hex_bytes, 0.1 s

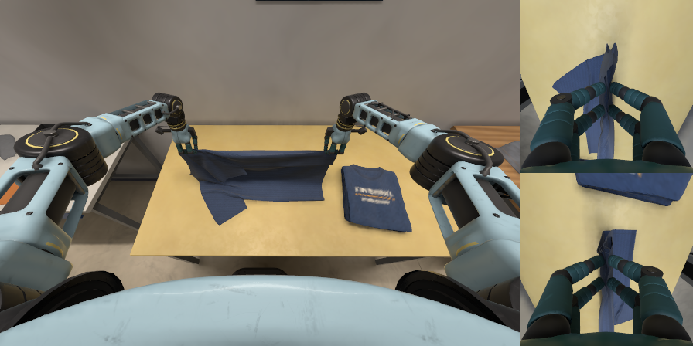R 300 568 475, 0 100 0, 0 0 -100, 2, tips 18 -9 129, 19 9 129, -19 8 129, -19 -10 129. L -291 568 476, 0 100 0, 0 0 100, 2, tips 19 10 129, 19 -8 128, -19 -8 129, -19 8 129. Base. Head 0 57. Camera 830, 0 84 54, 100 0 0

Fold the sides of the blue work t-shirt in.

80082681A800800800FFF8008008008008008008008008008008008008007E781A800800800FFF800800800800800800800800800800800800800800800800800
